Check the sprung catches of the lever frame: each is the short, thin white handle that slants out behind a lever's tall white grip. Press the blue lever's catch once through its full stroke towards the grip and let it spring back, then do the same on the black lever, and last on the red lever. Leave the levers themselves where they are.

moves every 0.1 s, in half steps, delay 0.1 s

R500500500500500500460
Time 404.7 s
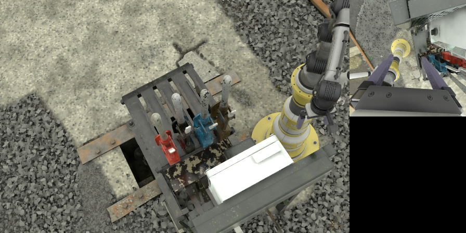C566 R579811369502600499401501485080e601746439

R491504502498500504460
R481512505495498509460
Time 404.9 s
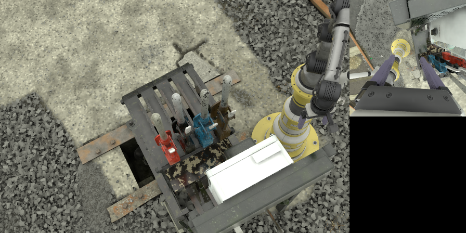C566 R579811369501600498401501485065e601746439

R463520508491496517460
R446528512488496524460
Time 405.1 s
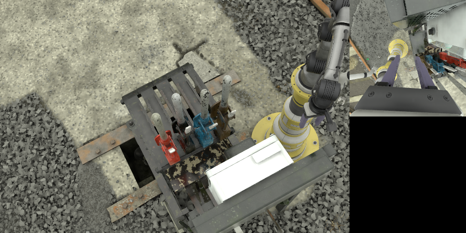C566 R576812369497600496401496484036e601746440

R431536516487494528472
R424540519486492531500
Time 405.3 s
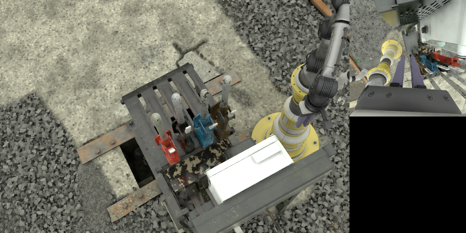C566 R571815370490599492402488483014e602746444

R418542518486490534500
R415546521487488533500
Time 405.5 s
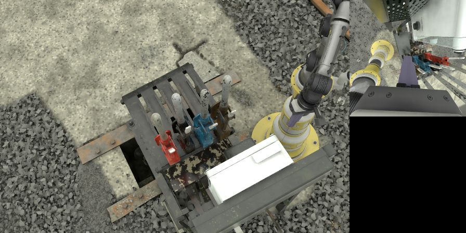C566 R560821373476596485406473480000e604746447

R412548523489488529500
R409550523491488525500
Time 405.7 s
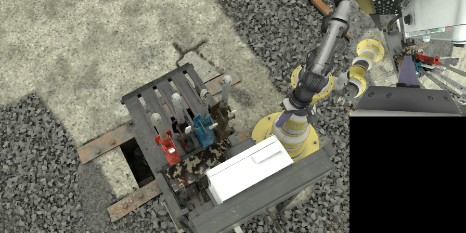C566 R553825374468593480409464478000e605747450

R409552523494488522500
R410552522498488520500
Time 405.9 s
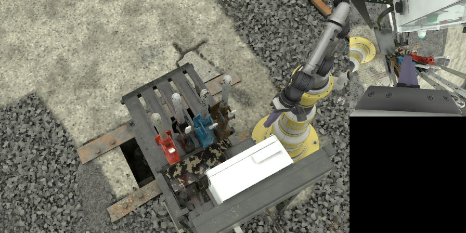C566 R541832378459588475415453475000e605748449

R411552519502490516500
R409552517507490512500
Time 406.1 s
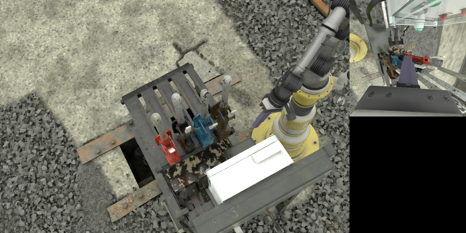C566 R531837380454585472420447471000e604749446

R409552513513492510500
R406552510517498509500
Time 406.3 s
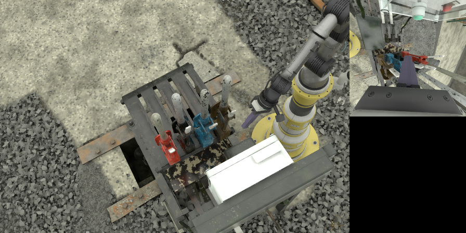C566 R521843382452584473423445466000e598749440

R408546506523502510500
R411538503529504511500
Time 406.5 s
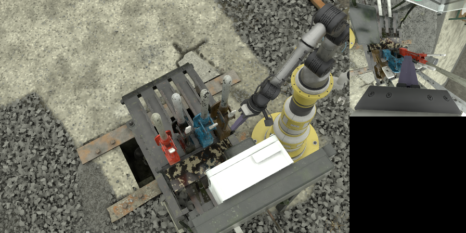C566 R511849382449584479425445462000e590752434

R425524508527506509500
R446506519519506508500
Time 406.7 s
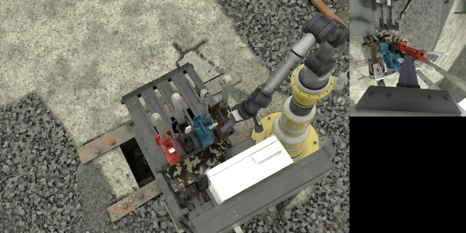C566 R504852382447584486427447458000e582755428

R464488528513506507500
R474480535512506503500
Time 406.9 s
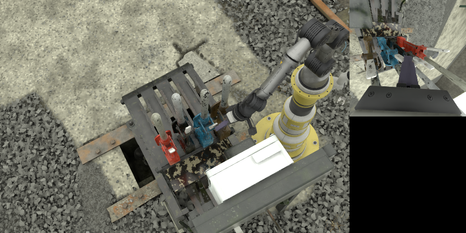C566 R497853385444583495427448455000e579758425

R473474544511508501500
R472476545508508501500
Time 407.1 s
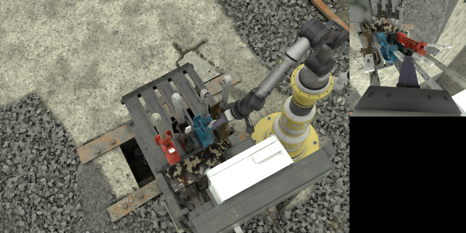C566 R495850388444583499427450454000e578757425

R475480540507504502500
R479486532504502502500
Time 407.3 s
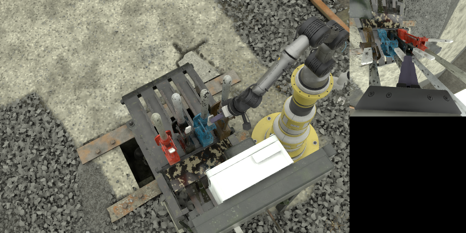C566 R493848393444583503426451455000e578757426

R486490521
hold
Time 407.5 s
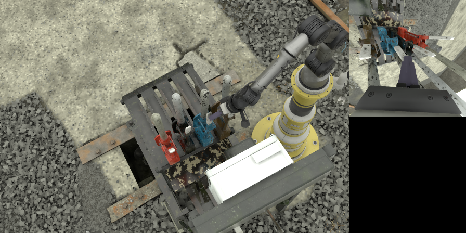C566 R492848394444583502426451454000e578756427

hold
R497500500502502503500
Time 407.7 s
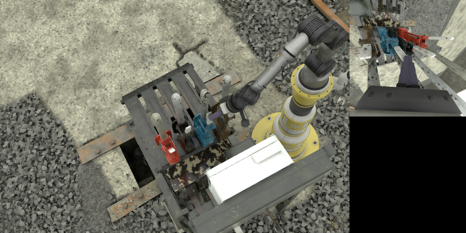C566 R492848394444583502426451454000e578756428

R505508481500502503500
R516522459497500502500
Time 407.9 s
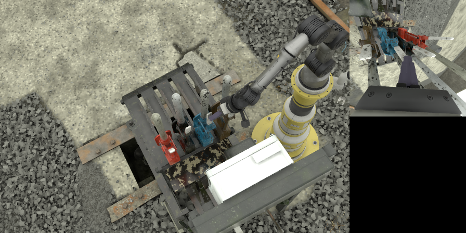C566 R493848393444583502426451455000e578756427

R518528451497498502500
R501522449501500504500
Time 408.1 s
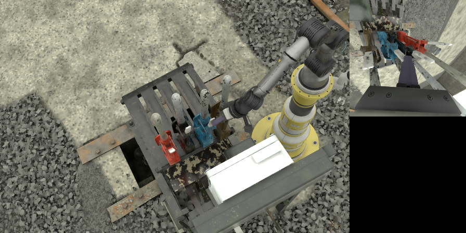C566 R495851388444583500426450455000e578757426

R473512450504504505500
R442506461506508505500
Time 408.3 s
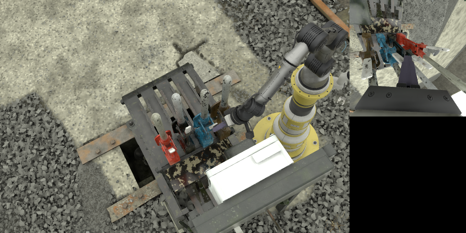C566 R495853382443582500427449455000e577759422

R420498479508510504500
R411492496508508501500
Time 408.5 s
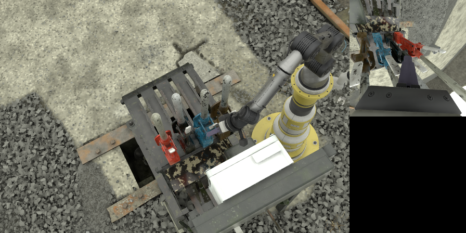C566 R489853379442581503426449456000e572762417

R413490509507508499500
R436488522506506501500
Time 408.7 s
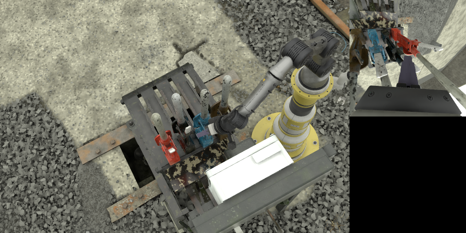C566 R480853378442581508425450457000e565766413

R459486532506504501500
R473484536509504498500
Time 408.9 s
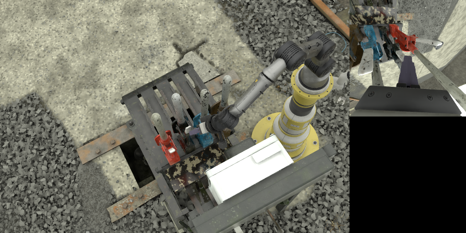C566 R472851381442581512424452458000e560768412

R478482540515506496500
R474482545516506498500
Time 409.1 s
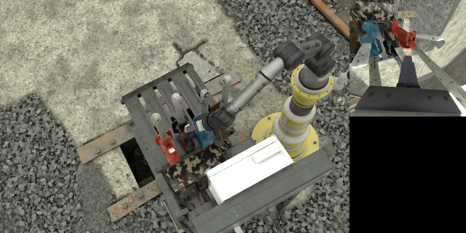C566 R469849384444581516422455457000e559768413

R474484545513506500500
R478488540508504501500
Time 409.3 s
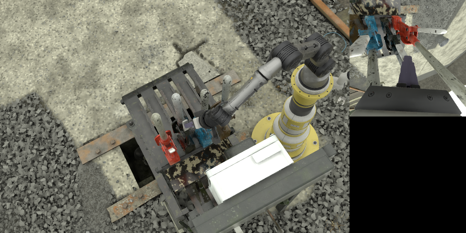C566 R468848387445581520421457456000e557768413

R483492531
R489496521
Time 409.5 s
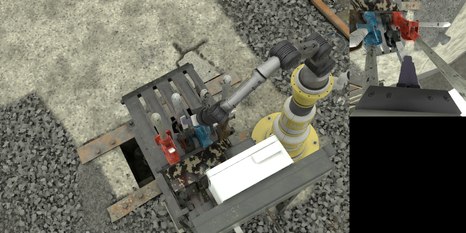C566 R466846391446581523420459456000e556768414

hold
hold
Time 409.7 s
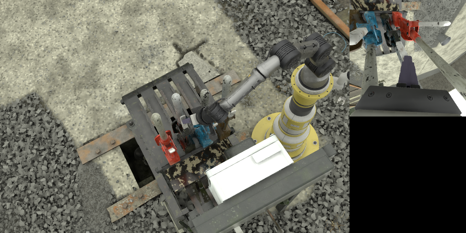C566 R465846391446581522420459456000e556768414

R498502501500500503500
R506510482498500504500
R518520461495498504500
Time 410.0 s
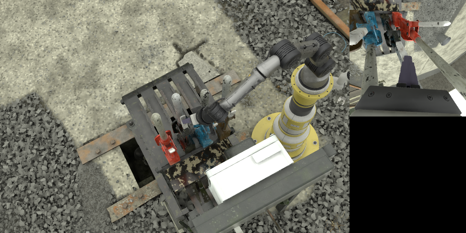C566 R466846391446581522420459456000e556768414

R520526451494496505500
R511526443491494507500
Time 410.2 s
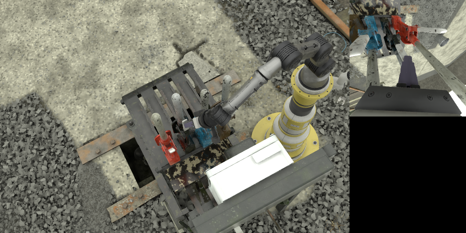C566 R468848386445581519421457457000e557768413

R497522434489492509500
R479522420486486505500
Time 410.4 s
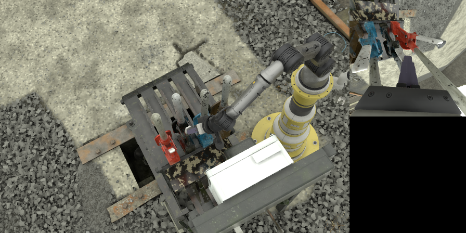C566 R470851382444581516422455456000e558769411

R460522417484482505500
R447518425482482504500
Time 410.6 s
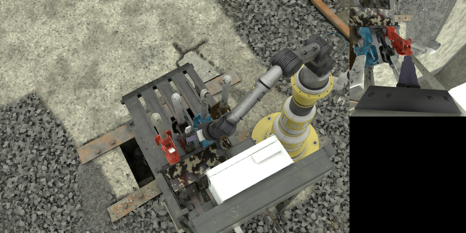C566 R467854372441580508426450455000e556772408

R441514440484484502500
R448500475488490501500
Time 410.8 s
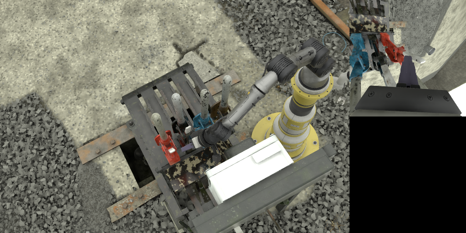C566 R462856363439579499430446454000e552776405

R462488509494494502500
R471478528
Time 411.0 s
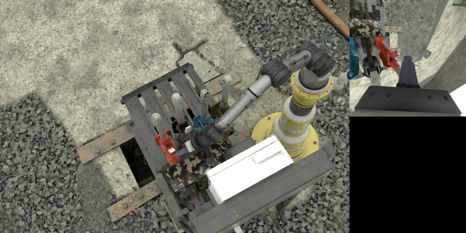C566 R456856360439579493432444453000e548779404

R474472538
R473472544
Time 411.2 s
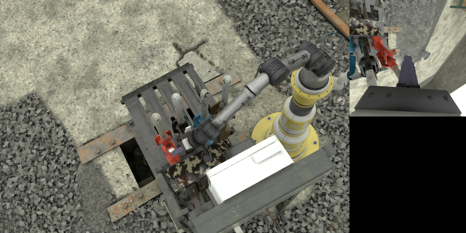C566 R453855361439579491433443453000e547779406

R478476543
R478478540
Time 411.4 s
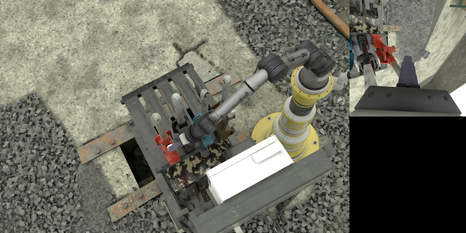C566 R452853364439579491433443453000e547777408

R482484532
R487490523
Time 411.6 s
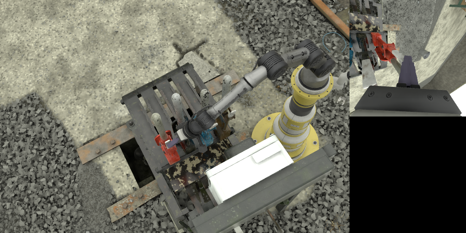C566 R450850368439579490433443453000e546776410

hold
hold
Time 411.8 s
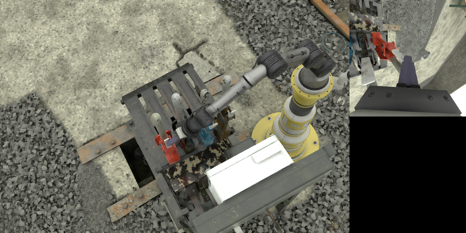C566 R449850369440579490433443453000e546776411

R497502500
R508510484
